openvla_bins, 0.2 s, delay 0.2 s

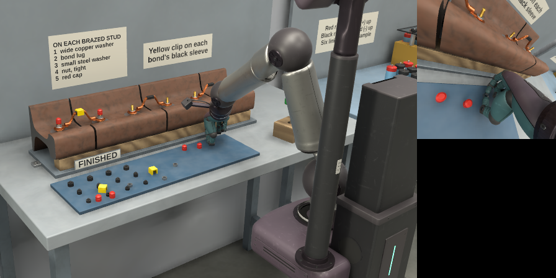R 4 15 1746, -4 91 41, -13 -42 90, 2, tips 18 34 106, 19 58 108, 7 44 66, -9 40 59, -21 40 53. Base. Camera 1539, 4 -91 -41

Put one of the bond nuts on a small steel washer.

128 123 126 128 127 128 0 128 128 128 128 128 128 128 128 128 128 128 128 128 128 128 128 128 128
